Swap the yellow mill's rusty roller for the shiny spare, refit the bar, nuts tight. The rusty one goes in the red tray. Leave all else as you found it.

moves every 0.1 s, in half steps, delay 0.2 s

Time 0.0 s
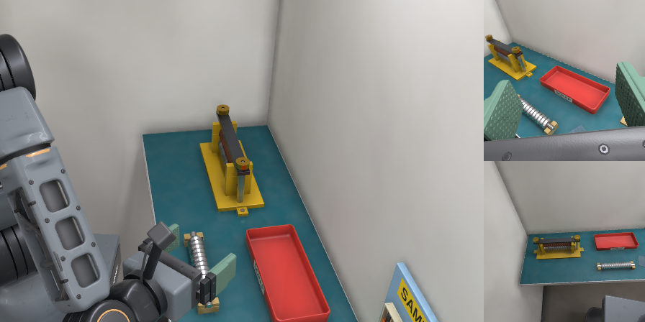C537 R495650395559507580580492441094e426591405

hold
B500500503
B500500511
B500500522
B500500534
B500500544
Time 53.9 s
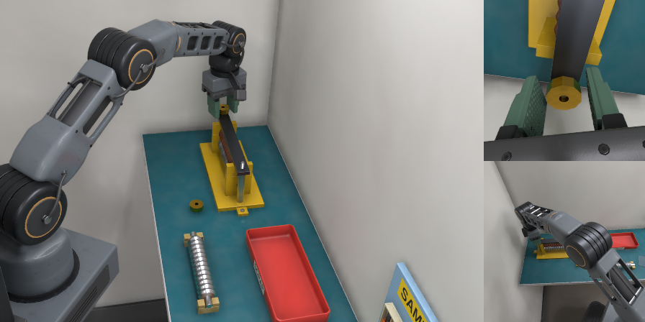C537 R499693556500600500411500455042e452625489

R500500500500620500500
R500500500500620500500
R500500500502618501500
R500500500502620501500
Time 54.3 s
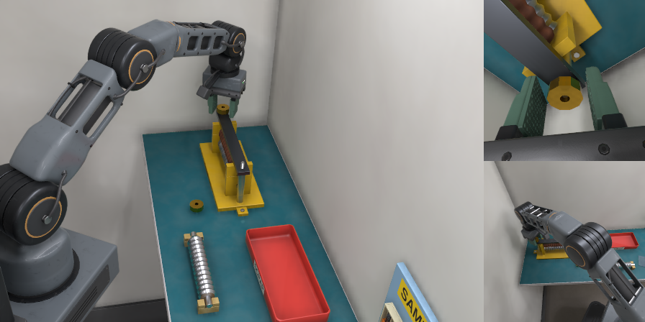C537 R499693556500600500408500539042e452625489

R500500500500620500500
R500500500500620500481
R500500500500620500500
R500500500500612500500
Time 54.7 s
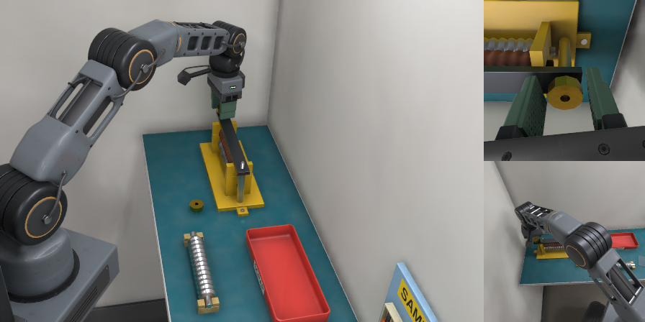C537 R499693556500600500469500595042e452625489

R500500500500572500500
R500500500500520500500
R501498498500456500500
R501498498500408500500
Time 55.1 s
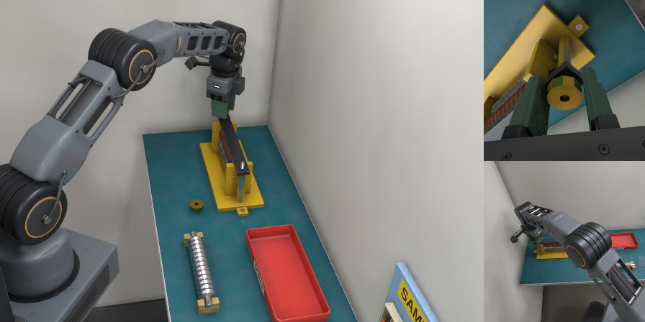C537 R499693557500600500541500591031e452625489

R500498500500384500500
R500498500500380500490
R500498500500380500500
R500498500500380500500
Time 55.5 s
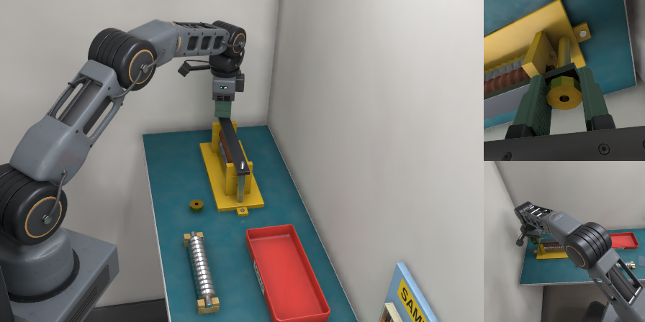C537 R499693557500600500490500599031e452625489

R501498498500380500500
R501498498500380500500
R501498498500380500500
R501498498500380500500
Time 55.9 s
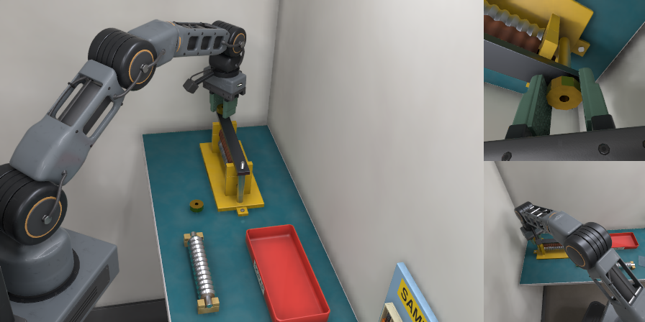C537 R499693557500600500418500557030e452625489

R501498498498380499500
R501498498498380499500
R501498498500380500500
R501498498500380500500
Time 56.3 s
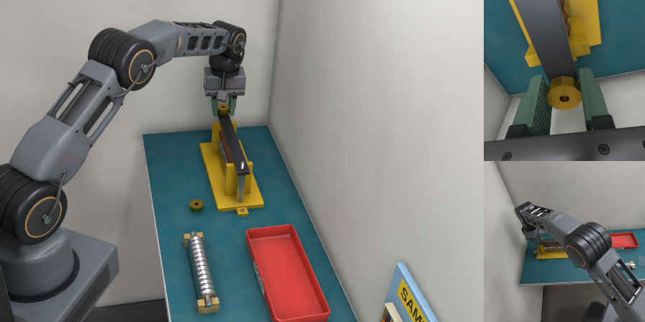C537 R499693557500600500403500474030e452625489

R501498498498380499500
R501498498500378500500
R501498498500380500500
R501498498498380499511
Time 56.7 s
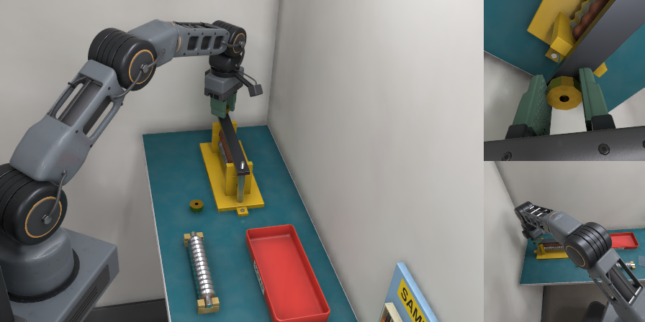C537 R499693557500600500457500410030e452625489

R501498498500380500500
R501498498500388500500
R501498498500428500500
hold
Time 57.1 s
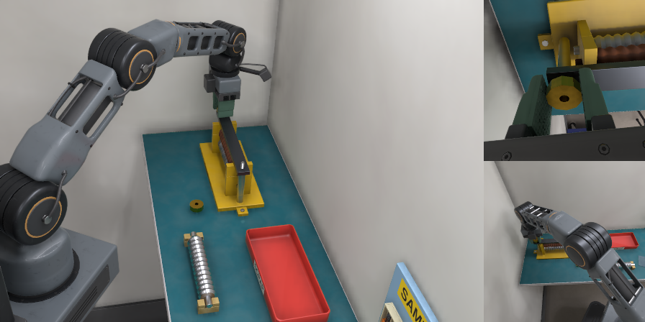C537 R499693557500600500541500409031e452625489

R499502502500496500500
hold
hold
hold
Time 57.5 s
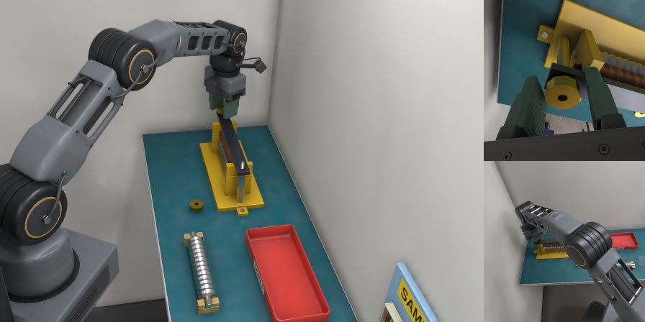C537 R499693556500600500568500426041e452625489

R498498499500548500500
R498498499500596500500
R500500500500618500500
R500500500500620500500
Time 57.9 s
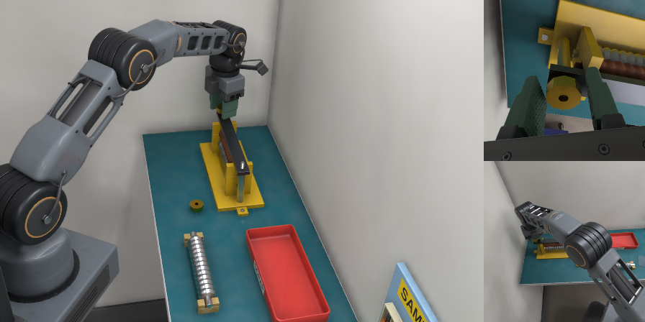C537 R499693556500600500550500413041e452625489

R500500500500620500500
R500500500500620500500
R499500502500620500500
R500500500500620500500
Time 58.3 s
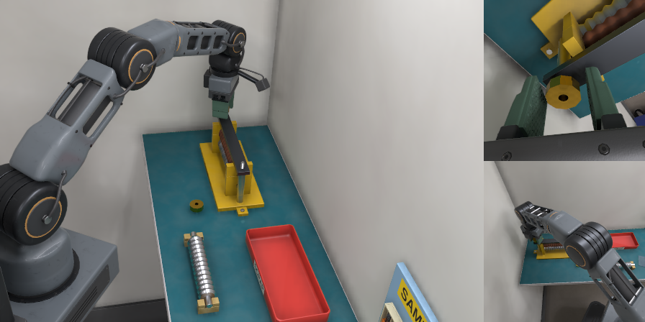C537 R499693556500600500467500406041e452625488

R500500500500620500500
R500500500500620500500
R500500500500618500500
R500500500500618500500
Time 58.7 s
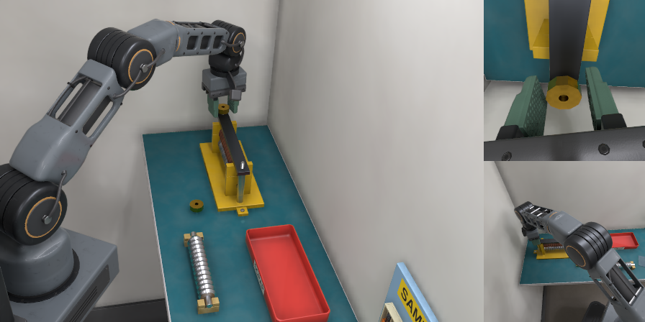C537 R499693556500600500406500465041e452625489

R500500500500620500500
R500500500500620500500
R500500500500620500500
R500500500502620501500
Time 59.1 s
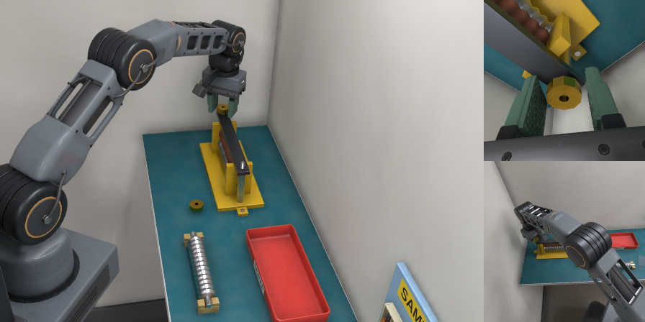C537 R499693557500600500412500548041e452625489

R500500500503620500500
R500498500500620500481
R500500500500620500500
R500500500500612500500
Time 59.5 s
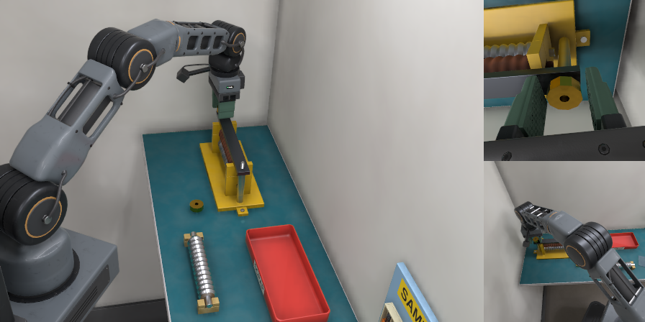C537 R499693556500600500480500598041e452625488

R500500500500572500500
R500498500500520500500
R498498499500456500500
R498498499500408500500
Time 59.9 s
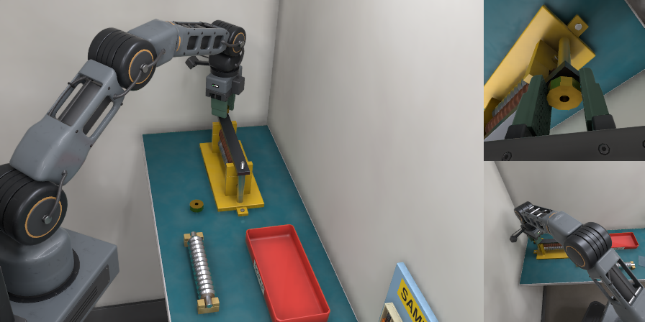C537 R499693557500600500542500591031e452625489

R500498500500384500500
R500498500500380500500
R500498500500380500500
R500498500500380500500
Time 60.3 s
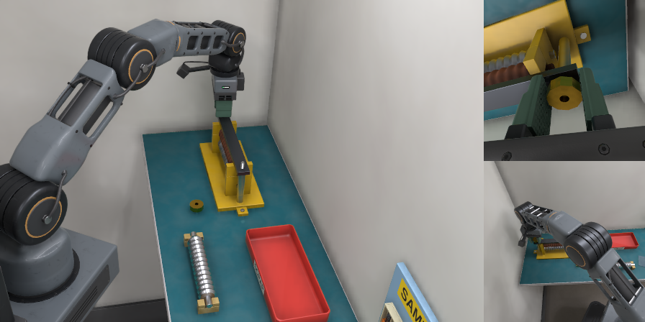C537 R499693557500600500479500598031e452625489

R500498500500380500500
R500498500498380499500
R500498500498380499500
R500498500498380499500
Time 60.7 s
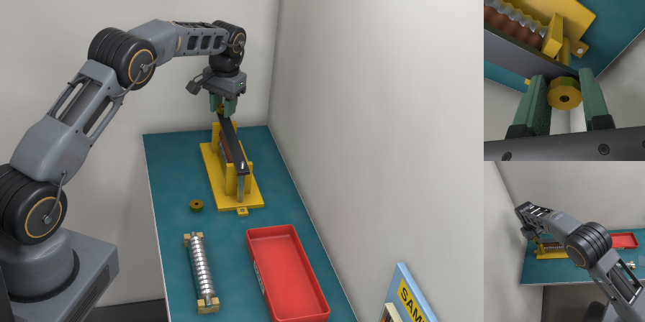C537 R499693556500600500412500548031e452625488

R500498500498380499500
R500498500498380499500
R498498499498380499500
R498498499500380500500
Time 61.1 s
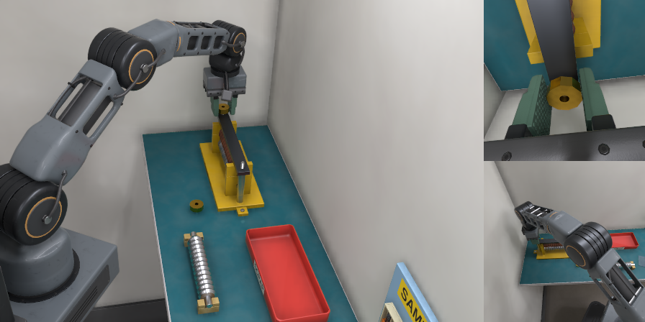C537 R499693556500600500407500464031e452625489

R498498499500380500500
R498498499498380499500
R498498499500380500500
R498498499500380500511
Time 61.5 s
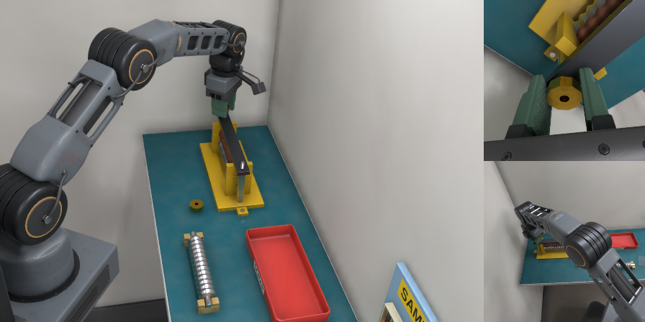C537 R499693557500600500467500405031e452625489

R498498499500380500500
R498498499500388500500
R498500499500428500500
hold
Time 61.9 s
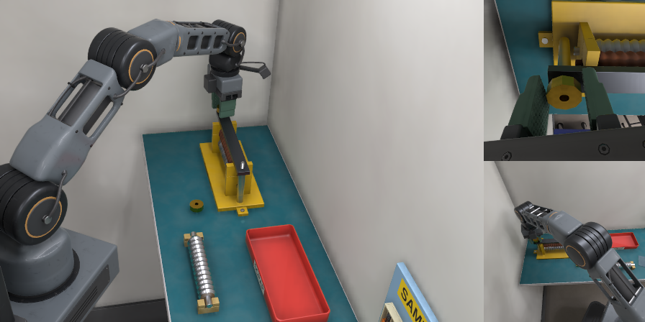C537 R499692556500600500550500414040e452625489

R500500500500496500500
hold
hold
hold
R500502500500548500500
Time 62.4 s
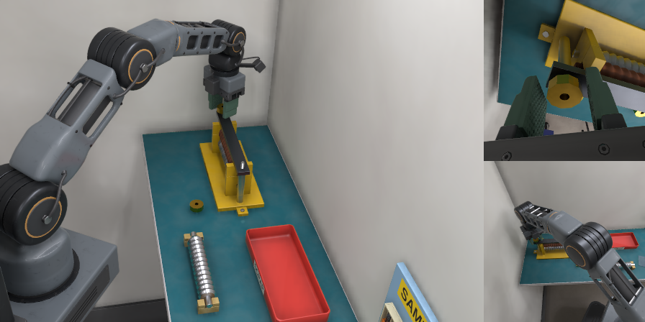C537 R499692556500600500568500427042e452625488

R500502500500596500500
R500500500500618500500
R500500500500620500500
R500500500500620500500
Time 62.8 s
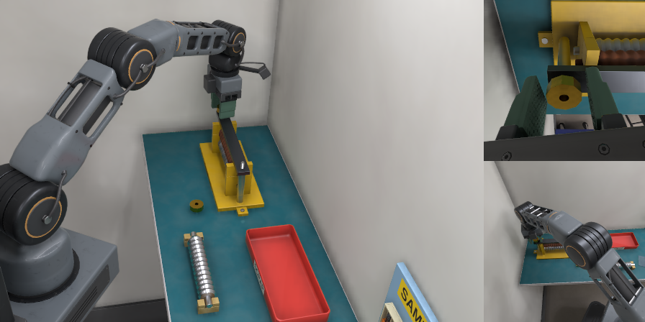C537 R499693556500600500530500405042e452625489

R500500500500620500500
R500500500500620500500
R500500500500620500500
R500500500500620500500
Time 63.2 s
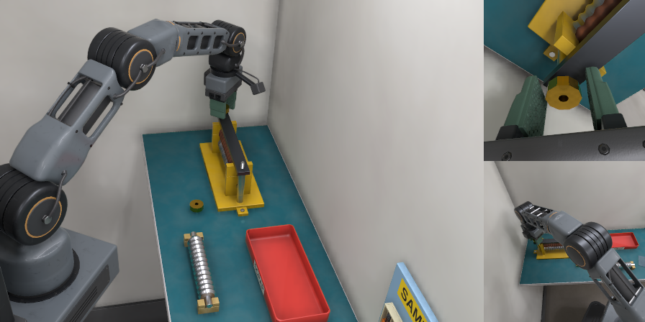C537 R499693556500600500447500415042e452625489

R500500500500620500500
R500500500500620500500
R500500500500620500500
R500500500500620500500
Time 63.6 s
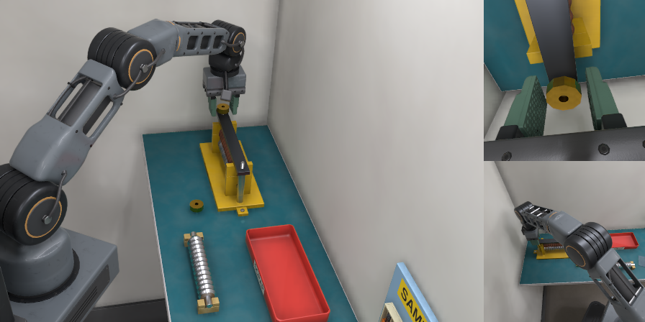C537 R499693556500600500401500485042e452625489

R500500500500620500500
R500500500500620500500
R500500500501618498500
R500498500501618498500
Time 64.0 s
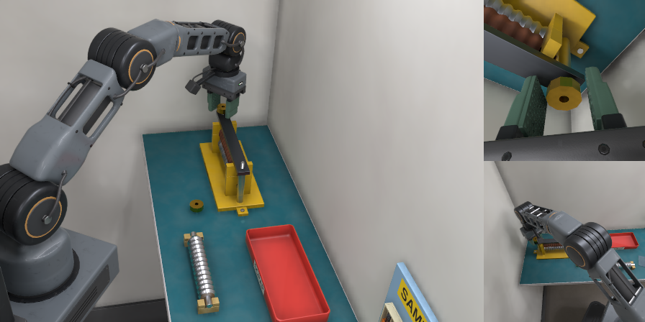C537 R499693556500600500425500566042e452625489

R500498500500620500481
R501500498502620501500
R501502498502612501500
R500500500500572500500
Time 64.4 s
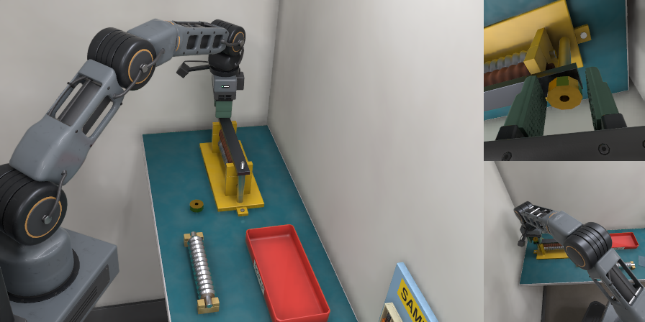C537 R499693557500600500501500600042e452625489

R499500502500520500500
R500500500500456500500
R498500499500408500500
R500500500500384500500
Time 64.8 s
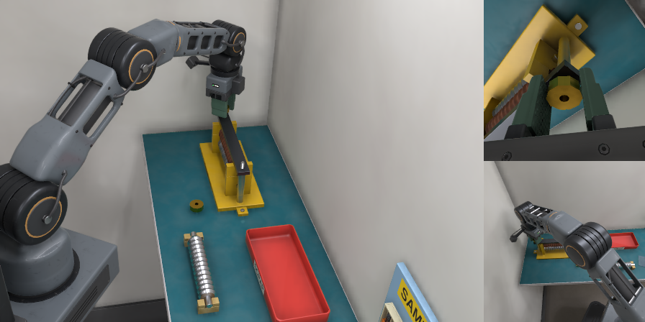C537 R499693557500600500538500592031e452625489

R498500499500378500500
R498500499500378500500
R498500499498380499500
R498500499498380499500
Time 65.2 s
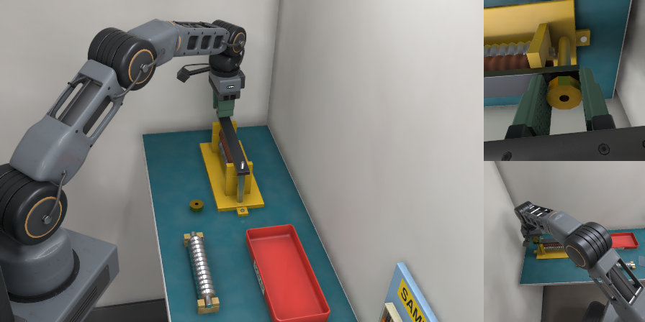C537 R499693557500600500459500591031e452625489

R498500499500380500500
R498500499498378499500
R498500499498380499500
R498500499498380499500
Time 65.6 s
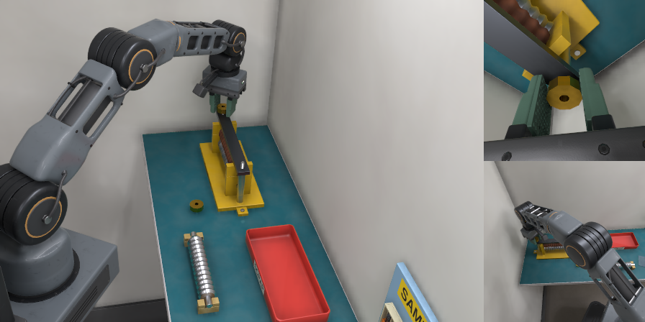C537 R499693557500600500404500528031e452625488

R500500500498380499500
R501500498498378499500
R501500498498380499500
R500500500498380499500
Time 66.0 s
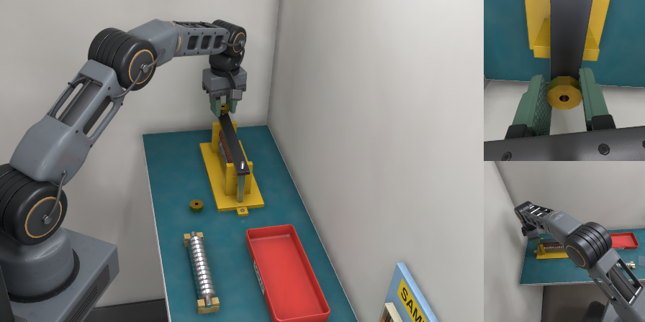C537 R499693557500600500417500445031e452625489

R500500500500380500500
R500500500500380500500
R500500500500380500511
R500500500500378500500
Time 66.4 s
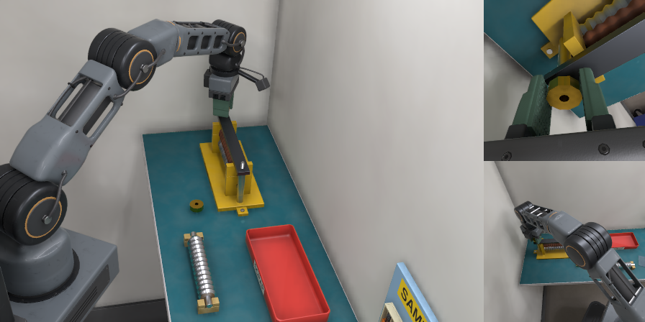C537 R499692557500600500488500401031e452625489

R500500500500388500500
R500500500500428500500
hold
hold
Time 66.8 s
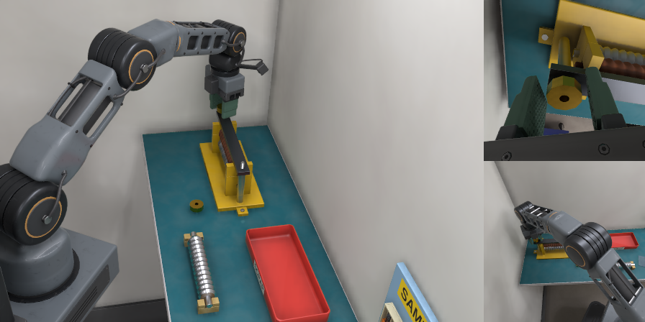C537 R499693557500600500564500423042e452625489

R500498500500500500500
hold
hold
hold
R500502500500550500500
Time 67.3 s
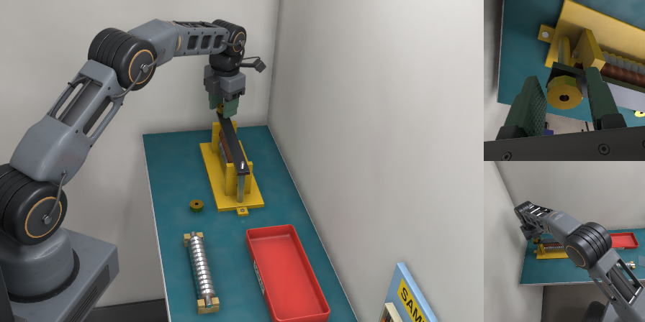C537 R499692556500600500568500427042e452625489

R498502499501600498500
R498500499500622500500
R500498500500622500500
R503500500500624500500
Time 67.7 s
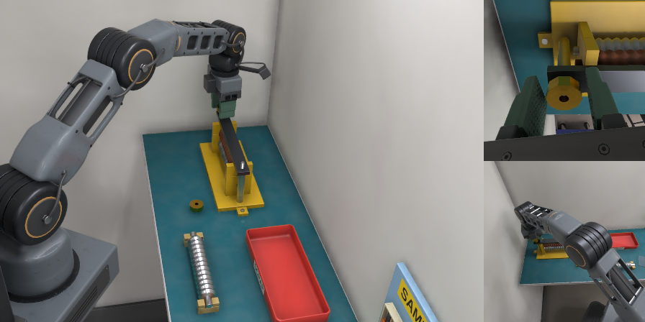C537 R499693556500600500529500404042e452625489

R500502500500624500500
R500500500500624500500
R500500500500624500500
R500500500500624500500
